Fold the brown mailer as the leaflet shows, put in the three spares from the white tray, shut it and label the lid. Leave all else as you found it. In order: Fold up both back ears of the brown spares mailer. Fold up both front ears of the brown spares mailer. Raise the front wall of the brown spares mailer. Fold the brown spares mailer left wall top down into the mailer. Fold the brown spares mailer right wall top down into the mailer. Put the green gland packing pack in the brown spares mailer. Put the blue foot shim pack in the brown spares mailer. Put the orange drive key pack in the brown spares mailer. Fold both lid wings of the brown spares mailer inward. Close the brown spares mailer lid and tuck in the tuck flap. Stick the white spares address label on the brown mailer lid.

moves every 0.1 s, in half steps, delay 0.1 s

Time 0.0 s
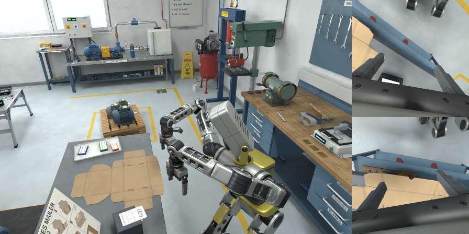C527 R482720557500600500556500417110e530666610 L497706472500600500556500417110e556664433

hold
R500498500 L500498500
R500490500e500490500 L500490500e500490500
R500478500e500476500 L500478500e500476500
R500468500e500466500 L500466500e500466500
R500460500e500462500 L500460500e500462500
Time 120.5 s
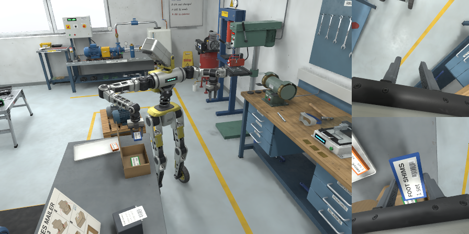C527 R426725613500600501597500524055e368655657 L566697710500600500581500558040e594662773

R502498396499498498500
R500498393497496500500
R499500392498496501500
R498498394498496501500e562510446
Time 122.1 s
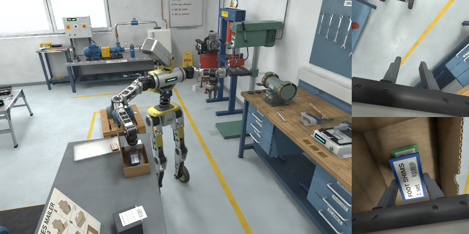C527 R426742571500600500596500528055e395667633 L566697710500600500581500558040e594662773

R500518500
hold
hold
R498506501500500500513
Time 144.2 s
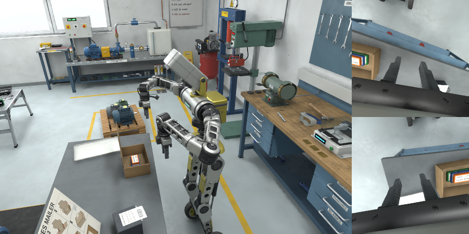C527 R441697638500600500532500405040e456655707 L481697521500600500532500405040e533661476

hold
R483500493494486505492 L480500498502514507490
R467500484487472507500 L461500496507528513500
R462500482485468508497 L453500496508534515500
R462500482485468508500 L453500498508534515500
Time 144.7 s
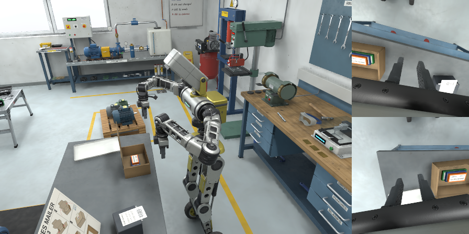C527 R437697635497600494544496410030e456655707 L475697521494600503518504402030e533662476

R464502482485468508500 L453502498507534517500
R464500480485468508500 L453502496507534517500
R464500480484468510500 L455500496508534515500
R464500480484468510500 L455498496508534515500
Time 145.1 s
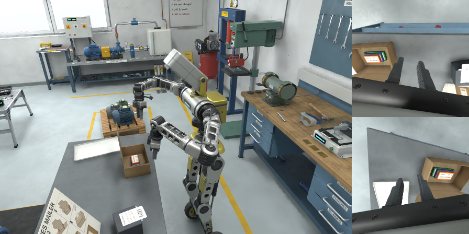C527 R429697631494598482565490425031e457657708 L465697520485598512492511401030e532664476

R464500482485468508500 L454498498507534517500
R464500480485468508500 L454500498507534517500
R464500480485468508500 L455500496508534515500
R464498480484468510500 L455500496507532517500
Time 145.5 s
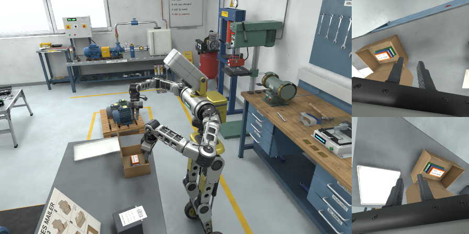C527 R421697627494595469582487444031e457658707 L455697520478595523465514407030e530665477

R464498480484468510500 L454500498507532517500
R466500481485468508500 L456500499506534514500
R466500483485468508500 L456498499506534514500
R466498483485468508500 L457498497507534517500
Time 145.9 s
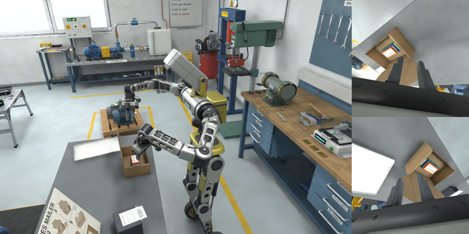C527 R413697623498591458593487467031e455660705 L445697520475591534441514420030e525668478

R466498481484468510500e488504486 L459498498507534517500
R466500481484468510500 L457500497507534517500e469504511
R467500484485468508500 L456500499508534515500
R467498484485468508500 L457498497507532517500
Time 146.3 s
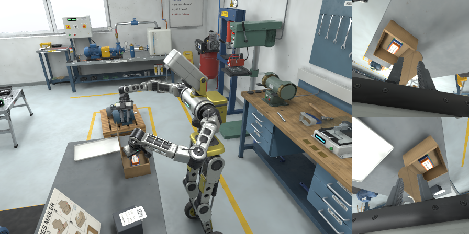C527 R405696619504585447599491492031e452661702 L436697519475585546422510439030e519670481

R467500484487468508500 L459498498507532517500
R468498482486468510500 L459500498506534514500
R468498482484468510500 L459500498506534514500
R469500486485470508500 L463498499506532514500
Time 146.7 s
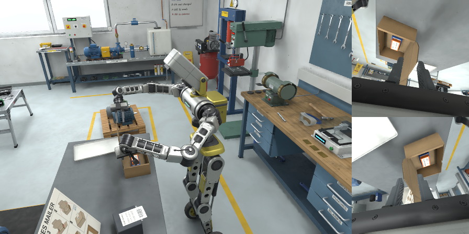C527 R398696616512579440598498517031e447664695 L427696519479579557408503461030e510671485

R480500492492482504500 L477498499505520510500
hold
R500498500499500502500 L501500498499500502500
R502500501
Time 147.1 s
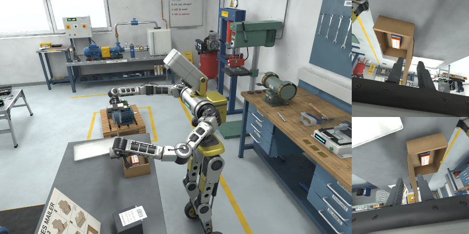C527 R395696614517577438596501528031e444665689 L423696519481576562404499473030e503671490

hold
R501504496 L499504504
R506524481 L494524519
R511546464 L489546536
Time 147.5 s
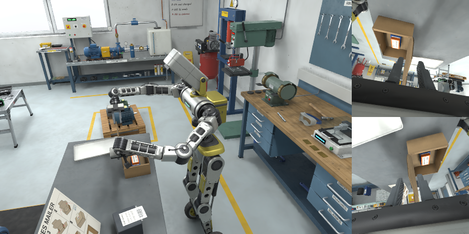C527 R395697613516576438596502528031e444666689 L422697519481576562404498472030e503671490

R512558454 L486558546
R512554455 L486554544
R508534473 L492534527
hold
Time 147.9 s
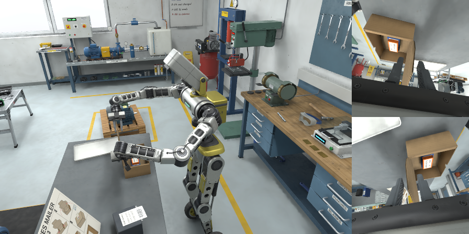C527 R398708604517577438596502528031e443671686 L420708528481576562404499473030e502677492

hold
R500500500500500500470 L500500500500500500470
R500500500 L500500500
hold
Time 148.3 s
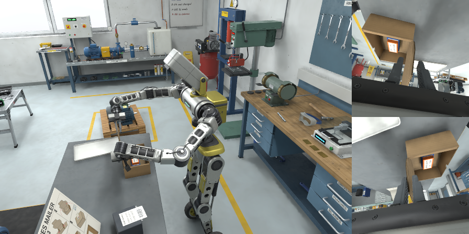C527 R398709604517576438596502528003e443671685 L420709529481576562404498472016e501678493

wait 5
R501500503
hold
hold
hold
R508498502500516500500e511490526 L508498502500482500500
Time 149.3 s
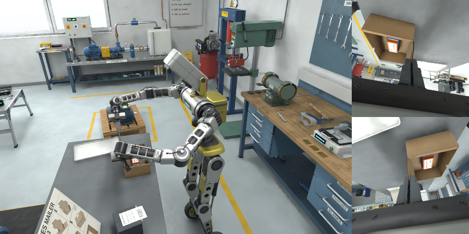C527 R398709604517576438596502528002e443671685 L420709529481576562404498472002e501678493

R514500502500534500500e521490546 L513498504500466500500
R518498502500540500500 L519498506500462500500
R518498502501538498500 L517498507501462498500e546498473
R516500501501538498500 L514500509501462498500
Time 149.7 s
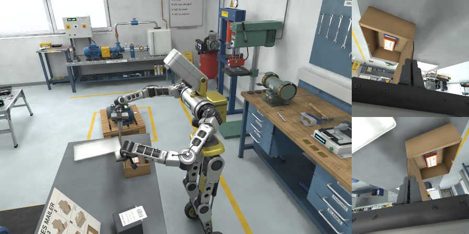C527 R400709604504576435600502508002e447670693 L422709530469576557411498454002e509680488

R517500499500538500500 L513500510500462500500
R518500497500538500500 L513498510500460500500
R518500497500538500500 L511500512501460498500
R516500497501540498500 L508500513501462498500
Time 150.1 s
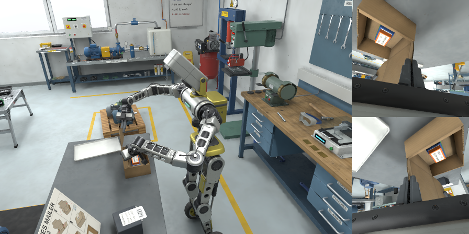C527 R404709604485576436598502480002e451669700 L425709532453576546428498430002e518679484

R516500495501540498500 L510500514501462498500
R517500493500538500500 L510500514500462500500
R517502493499538502500 L510502514499462502500
R517504493497538503500 L512504516501462504500
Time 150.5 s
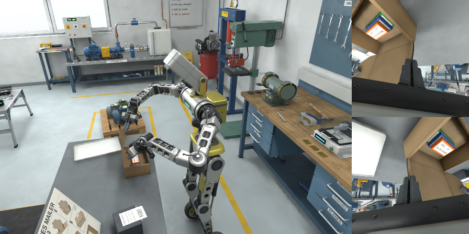C527 R408709603467575443588502452002e452668701 L427709535442576530452498413002e521679483

R518504491496538505500 L511504518500462506500
R518504491496536505500 L511504518500462506500
R518506491496536507500 L509504518500462508500
R518506489493536508500 L509506518501464511500
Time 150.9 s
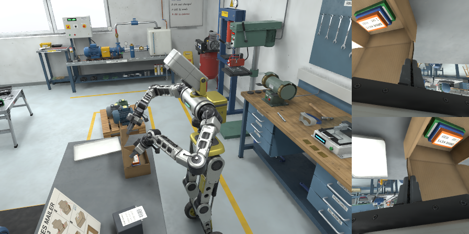C527 R411709601449572453570503429002e451672698 L430709538432573512479496402002e520683485

R518508489493538508500e481528459 L509506519501464511500
R516508488491536510500 L507506519502464513500
R516508488491534510500 L507508519502466513500
R518510489490534512500 L509510519503468516500
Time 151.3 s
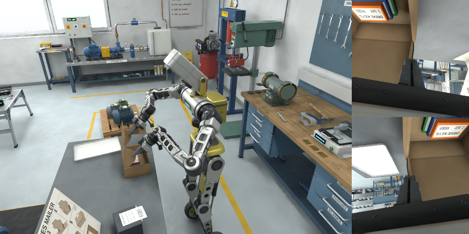C527 R415711599433566466547503412002e447679689 L432711542425566492508496400002e515691491

R518512491487532515500 L509512518502468520500
R519516491486528519500 L511514518501472523500
R519518493487524521500 L512518516500476525500e499534531
R519522500487514527500 L515522511495486530500e516528515
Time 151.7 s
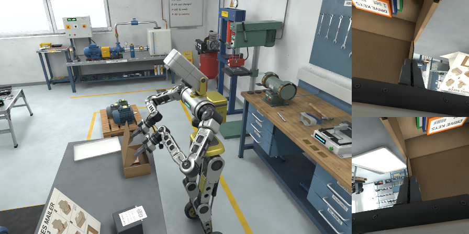C527 R419713597419554479524499403002e447689678 L434713546420554474532501405002e512700499

R520528504490502532500 L519526506490498532500e535524502
R518530508493496536500 L520530502487504534500e542518494
R516530509496494534500 L518530502485506533500
R512530510498490535500e515514513 L515530498482510530500
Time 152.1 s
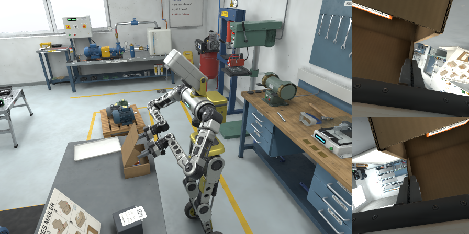C527 R423719597407530479521496402002e451696677 L437719548410531468535504406002e518706501

R510528509501490532500e512510510 L513528498482510526500
R506518506500494519500e507506504 L509518499489506515500
L504506501496502505500
L500502500
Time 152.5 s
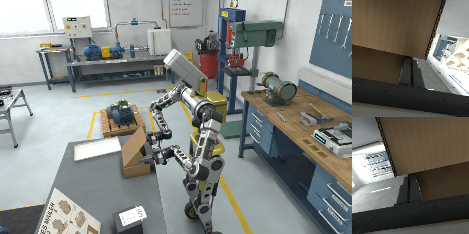C527 R425724599404508472528500404002e453699679 L440724547404508472528500404002e524707499

hold
R500502500501500498513
hold
R500500500
hold
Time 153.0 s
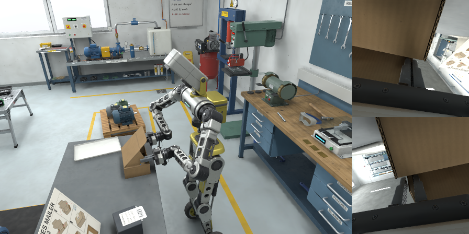C527 R425724599404509472528500404015e453699679 L440724547404508472528500404002e524707499

R506498502
R542496513
R573492529502500501515
R536482553504498501500
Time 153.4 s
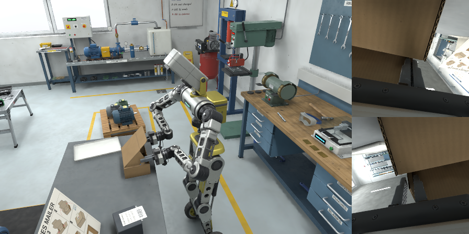C527 R429724600404509472528500404015e454700679 L440724547404508472528500404002e524707499

R477476568510496501500
R445480548521490500500
R442486518530484499500
R441490502534482500500
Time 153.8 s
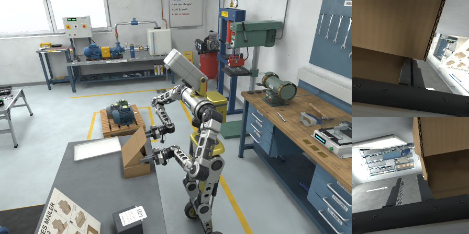C527 R429720611406511469532508406030e456692692 L440724547404508472528500404002e524707499

R441490501535482501500
R443490501535484501500
R444490499534484500500e490446518
R447488496534482498500
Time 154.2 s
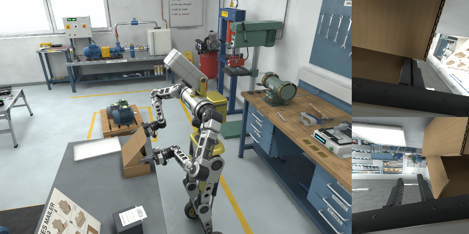C527 R416717612410521461544532416030e455680699 L440724547404508472528500404002e524707499

R448484492535482496528
R452480487535482494500
R458476481534482492500
R465470472533482489500
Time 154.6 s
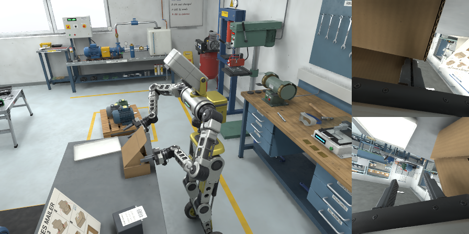C527 R405714610416534457555551433058e453669701 L440724547404508472528500404002e524707499

R470466463531482487500
R480464458531484487500e465434458
R493464456532484485500e469430453
R513466452534484485500
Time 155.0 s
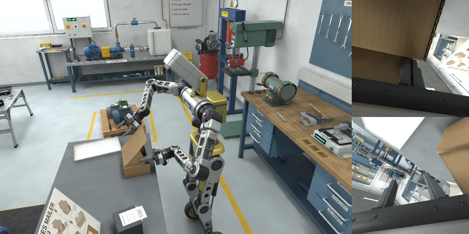C527 R398707603426551456567559455058e447657695 L440724547404508472528500404002e524707499

R533470447533484487500
R554472441533482487500
R569476440535482488500
R578476438535484490500e484440409
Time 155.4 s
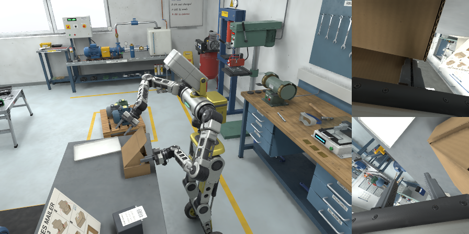C527 R405700591437568462577560479058e441644682 L440724547404508472528500404002e524707499

R580476439533484489500e492446399
R580476439533484489500e500450399
R580476439535484490500
R580476439535482490500
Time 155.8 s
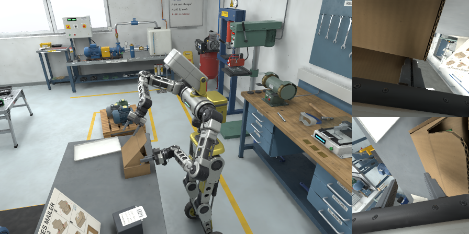C527 R422694578447581474583556504058e439632661 L440724547404508472528500404002e524707499

R574478445530484491500
R546486466519490493500
hold
hold
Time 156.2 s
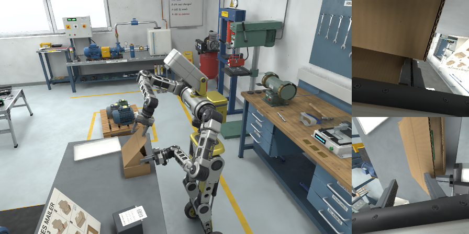C527 R436690566455588487585547524058e442627642 L440724547404508472528500404002e524707499

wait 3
R498500499
hold
R498500499
hold
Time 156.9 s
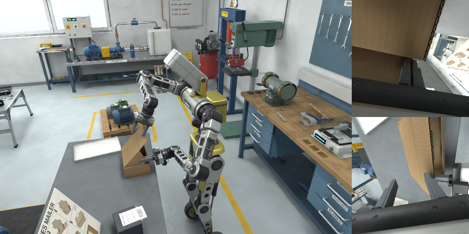C527 R436690566455588487585547525058e442627642 L440724547404508472528500404002e524707499

hold
R521530507501500496500
R538560512503500490500
R531578510504500487500e492530485
R510586503504500487500
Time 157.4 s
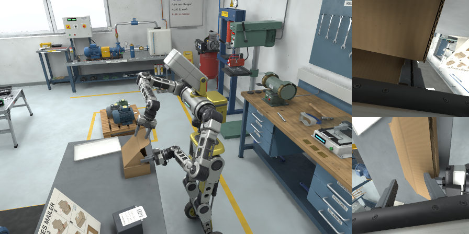C527 R441697568459590488587543525057e441629641 L440725547404508472528500404002e524707499

R483580495504500487500
R469566490504500489500
R487530496502500494500
R515492505
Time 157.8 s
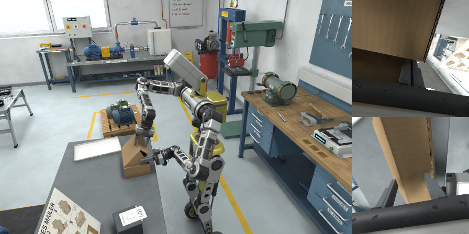C527 R438712567467594491590534526058e439638639 L440725547404509472528500404002e524707499

R525464508499500504500
R521454507498500508500
R510470503
R502490501
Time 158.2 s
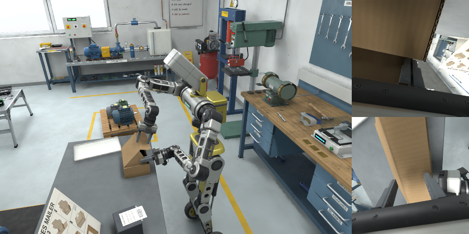C527 R442705568464593490589537526058e439635640 L440724547404509472528500404002e524707499

hold
R500500500
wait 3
R502500501
hold
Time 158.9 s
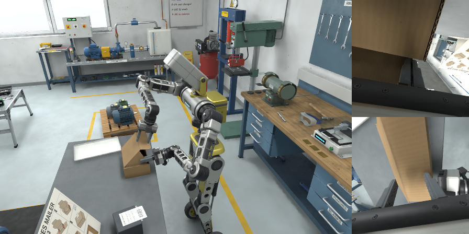C527 R442704568464593490589537526058e440634640 L440724547404510472528500404002e524707499

hold
hold
L500498500499500502513
hold
hold
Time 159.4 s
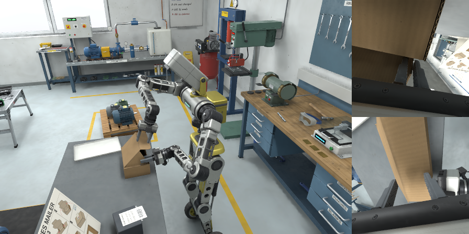C527 R443704568464593490589537526058e440634640 L440724547404509472528500404015e524707499

hold
L525500508
L565496520
L574488498501500498540
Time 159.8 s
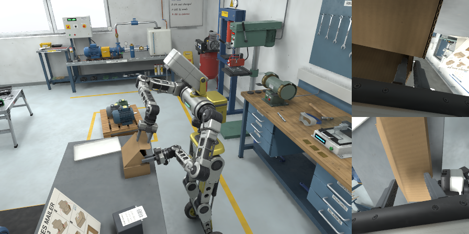C527 R442704568464593490589537526058e440634640 L444724549404509472528500404015e525707499

L546482447503502497540e546456447
L510488413509506492528e546424426
L485502414517512484500e545412430
L476512423522514477500e543414444
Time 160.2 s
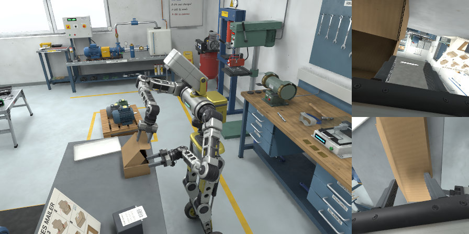C527 R443704568464593490589537526058e440634640 L451722537404515476525503403060e535700490

L476516428524516476500e541414454
L475516432524516476500
L473514437523516474500
L466514454523516474500
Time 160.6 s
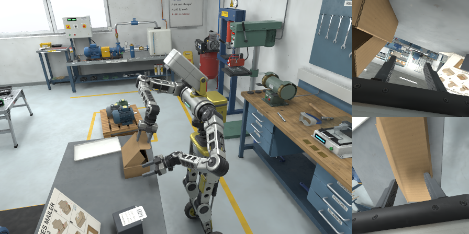C527 R443704568464593490589537526058e440634640 L446725522407535492515517403060e544682479

L458512474523514474500
L446510500523514474500
L435508526523514474500
L429508541522514471500
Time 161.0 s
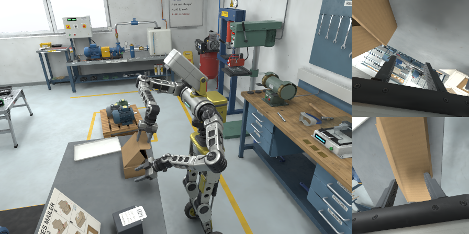C527 R443704568464593490589537526058e440634640 L435727518415552509509531405060e541674477

L429508547522516471500e393456513
L436504543518514474500e398444518
L448502532515510479500e413444523
L458502527512508481500e425448527
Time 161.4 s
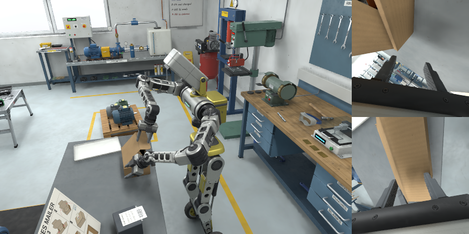C527 R443704568464593490589537526058e440634640 L421728528429565526506542410060e520666480

L461502524512506483500e437458528
L463504524512506483500e445486529
L465506525512508481500e463516524
L469508526515510479500
